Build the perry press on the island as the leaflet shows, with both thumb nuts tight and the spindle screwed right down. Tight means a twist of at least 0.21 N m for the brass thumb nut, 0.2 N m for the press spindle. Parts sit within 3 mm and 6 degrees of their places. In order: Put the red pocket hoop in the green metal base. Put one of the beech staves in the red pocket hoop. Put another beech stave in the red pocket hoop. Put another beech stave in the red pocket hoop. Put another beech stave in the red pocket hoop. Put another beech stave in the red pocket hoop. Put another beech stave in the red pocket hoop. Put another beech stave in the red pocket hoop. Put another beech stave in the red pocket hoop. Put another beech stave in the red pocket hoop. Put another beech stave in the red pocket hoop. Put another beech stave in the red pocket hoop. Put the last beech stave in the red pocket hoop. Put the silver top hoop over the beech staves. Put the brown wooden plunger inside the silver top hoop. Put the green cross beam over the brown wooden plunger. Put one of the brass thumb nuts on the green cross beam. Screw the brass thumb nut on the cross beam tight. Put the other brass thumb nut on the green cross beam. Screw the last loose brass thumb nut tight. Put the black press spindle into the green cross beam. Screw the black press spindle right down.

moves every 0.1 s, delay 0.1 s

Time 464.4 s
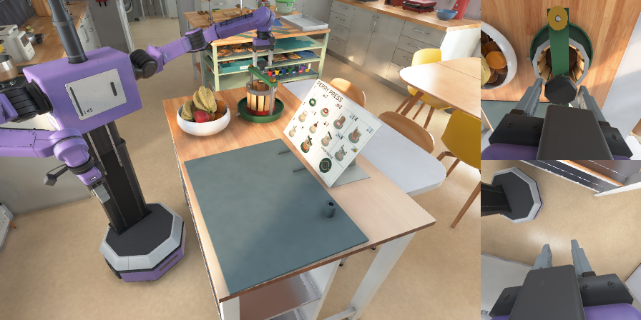C540 R382661400506600506575500434038e297588385 L523624588500600500598500521067e443593593

L500500500500500500460
L500500500500500500460
L500500500500500500460
L500500500500500500490
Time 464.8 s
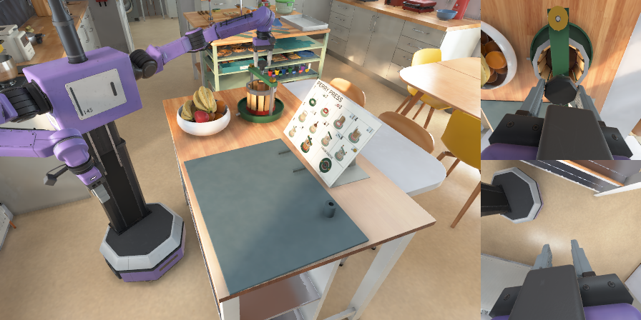C540 R382661400506600506575500434038e297588385 L523624588500600500598500521057e443593593

L500500500500509500490
L500501500500525500490
L500501500500543500500
L500501500500556500500
L500501500500563500500
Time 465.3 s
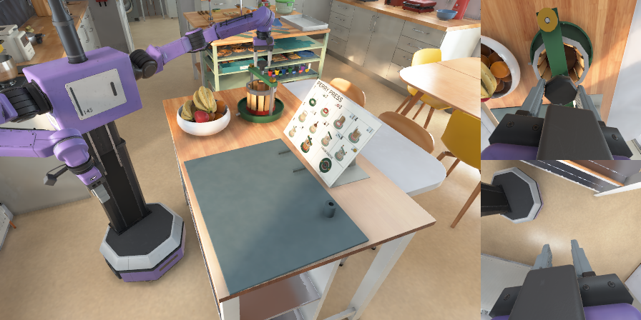C540 R381661400506600506575500434038e297588385 L523624588500600500600500499057e443593593

L500501500500567500500
L501501500500568500500
L501501500500568500500
L501501500500568500500
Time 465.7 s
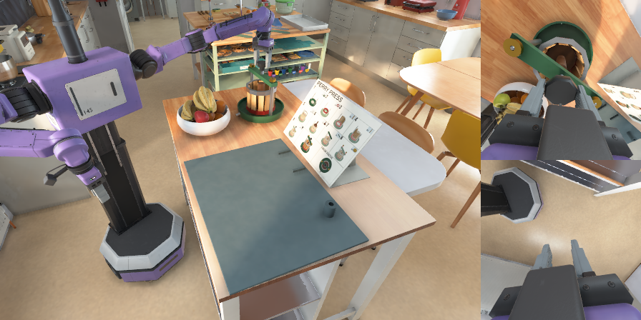C540 R381661400506600506575500434038e297588385 L523625588500600500572500431057e443594594

L501501500500568500500
L501501499500569500500
L501501499500569500500
L501501499500569500500
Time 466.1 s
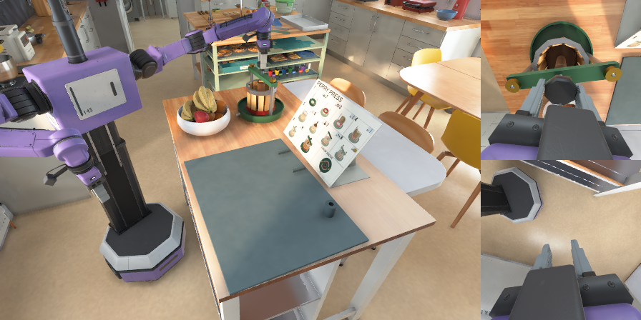C540 R381661400506600506575499434038e297588385 L523625588500600500501500400057e443595594

L501501499500568500500
L501501498500568500500
L501501498500568500500
L501501498500568500500
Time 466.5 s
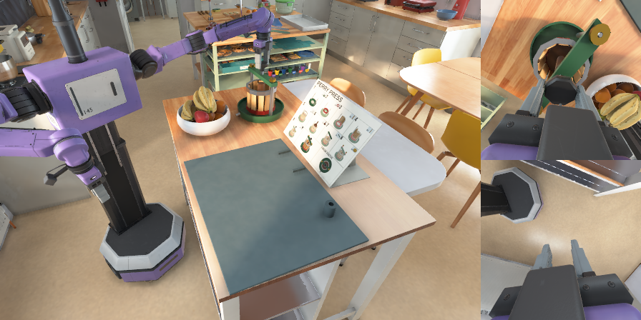C540 R382661400506600506575499434038e297588385 L523625588500600500430500429057e443596594

L501501498500568500500
L500501498500569500500
L500501498500569500500
L500501498500569501500
